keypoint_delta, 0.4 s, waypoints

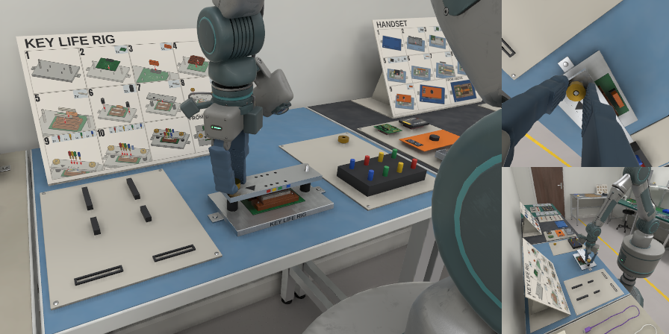R -19 331 608, 3 100 8, 38 -9 92, 26. Base. Camera 396, 1 45 89, 100 -2 0

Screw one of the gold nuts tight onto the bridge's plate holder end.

R500501499501500512509501483 B500500500
